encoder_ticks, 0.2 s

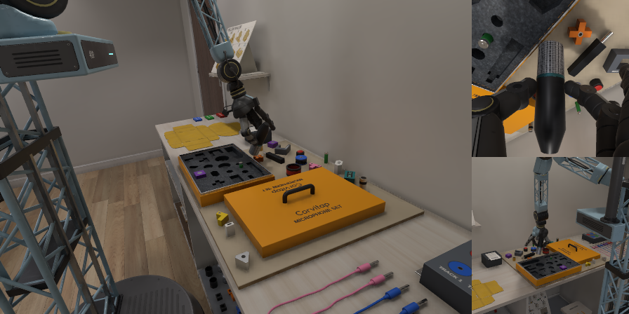R joints -44 62 -18 113 33 -3 -45, 628 225 898, 30 -15 -94, 65 76 8, 35, tips 0 -30 176, 30 101 174, 0 28 178, -30 98 175. Torso joints 758. Base. Camera 353 -745 1242, 17 91 -39, 97 -22 -9
1545,2754,1847,3334,2427,2010,1534,35,0,-30,176,30,101,174,0,28,178,-30,98,175,758,0,0,2048

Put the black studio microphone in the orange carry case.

1655,2729,1931,3320,2411,2055,1531,21,0,-16,172,30,99,175,0,8,171,-30,94,176,758,0,0,2048
